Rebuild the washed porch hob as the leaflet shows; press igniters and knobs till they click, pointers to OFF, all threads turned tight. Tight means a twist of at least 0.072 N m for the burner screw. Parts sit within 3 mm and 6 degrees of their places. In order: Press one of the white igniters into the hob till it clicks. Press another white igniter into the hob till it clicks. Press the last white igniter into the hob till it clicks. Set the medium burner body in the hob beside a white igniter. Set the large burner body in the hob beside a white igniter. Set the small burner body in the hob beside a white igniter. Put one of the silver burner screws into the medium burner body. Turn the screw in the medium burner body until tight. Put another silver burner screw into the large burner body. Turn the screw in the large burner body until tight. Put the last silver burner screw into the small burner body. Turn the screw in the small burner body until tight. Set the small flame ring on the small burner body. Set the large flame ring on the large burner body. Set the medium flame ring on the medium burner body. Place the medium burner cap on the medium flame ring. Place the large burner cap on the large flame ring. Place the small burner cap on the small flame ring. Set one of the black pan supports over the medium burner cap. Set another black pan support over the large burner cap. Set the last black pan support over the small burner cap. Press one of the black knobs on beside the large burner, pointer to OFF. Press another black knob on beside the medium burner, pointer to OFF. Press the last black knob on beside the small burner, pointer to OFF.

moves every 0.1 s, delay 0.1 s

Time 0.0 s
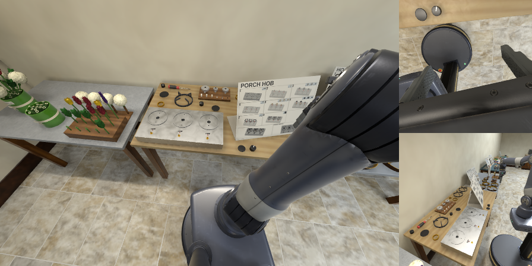C553 R603603333500600500600500509110e544527277

hold
R500497500
R500490500e500491500
R500483500e500482500
R500480500e500478500
R500485499e500482500
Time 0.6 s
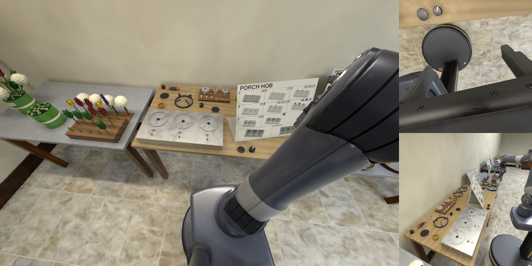C553 R604602334500600500600500509110e544527277

R500492499e500490500
hold
hold
hold
hold
B500497498
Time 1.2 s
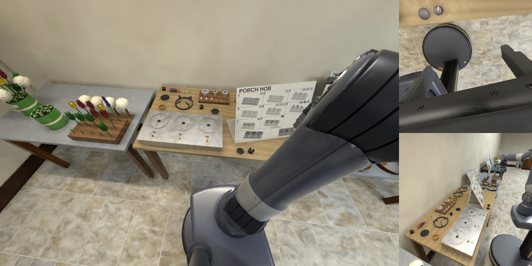C553 R604603333500600500600500509110e544527277

B499487489
B497472475
R503500500 B494458463
B493450457
B493449455
